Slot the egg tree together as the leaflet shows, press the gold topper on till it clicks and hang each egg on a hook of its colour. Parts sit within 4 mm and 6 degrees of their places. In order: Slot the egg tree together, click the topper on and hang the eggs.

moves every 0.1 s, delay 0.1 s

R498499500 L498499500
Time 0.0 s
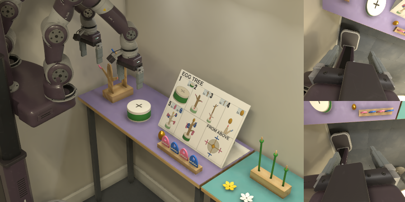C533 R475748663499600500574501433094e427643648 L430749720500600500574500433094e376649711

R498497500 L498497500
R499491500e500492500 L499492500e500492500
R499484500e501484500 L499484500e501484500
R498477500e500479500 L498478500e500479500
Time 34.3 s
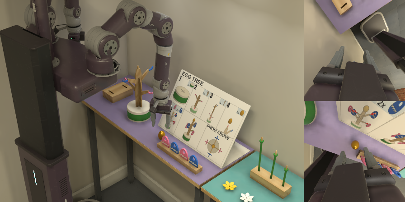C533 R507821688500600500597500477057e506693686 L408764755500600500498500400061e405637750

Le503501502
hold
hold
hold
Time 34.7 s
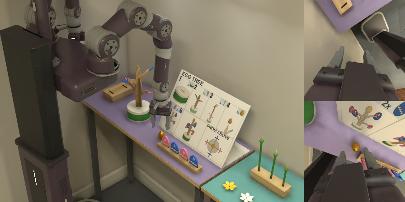C533 R507823688501600500598500478057e505696686 L408764755500600501498501400061e406637751

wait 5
R499499499 L500500499
hold
hold
R500503499
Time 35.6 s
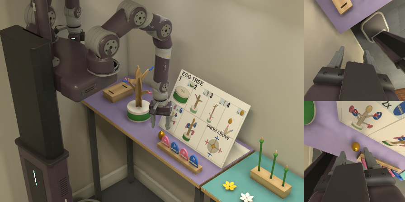C533 R507823688501600500598499478057e505696686 L408764755500600501498501400061e406637751

R501508498500499500497
R501515498
R501520498500500500496
R500522499
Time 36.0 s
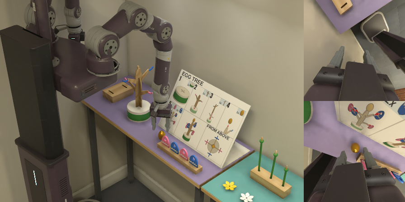C533 R508827688500600500598500479054e505700685 L408764755500600501498501400061e406637751

R500520499
R499515499
R499510500 L499499499
R500505500
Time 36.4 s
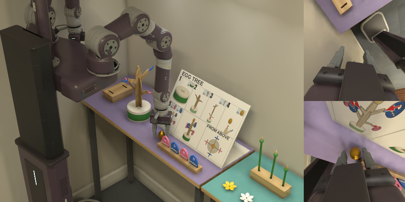C533 R508835687500600500598500478050e505708685 L408764755500600501498501400061e406637751

R500501499500500500497
hold
R499499499500500500460
R499499500500500500460
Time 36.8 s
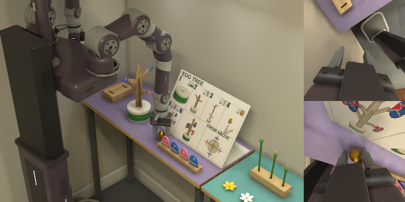C533 R508837687500600500598500478047e505710684 L408764755500600501498501400061e406637751

R499499500500500500490
R499499499500500500490
R499499499500500500490
hold
hold
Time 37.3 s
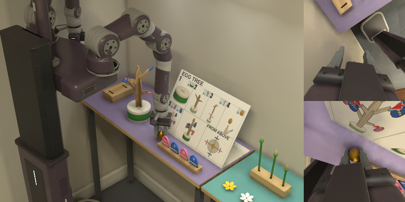C533 R508837687500600500598500478032e505710685 L408764755500600501498501400061e406637751

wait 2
R500494499
R499487500
R498479502
R496473506
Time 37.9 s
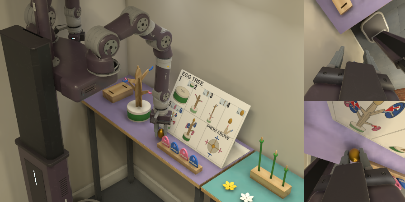C533 R508833688500600500598500478032e505707685 L408764755500600501498501400061e406637751

R492465512
R488459517500500500500
R486457520
R486456521e485457516 Le500500499
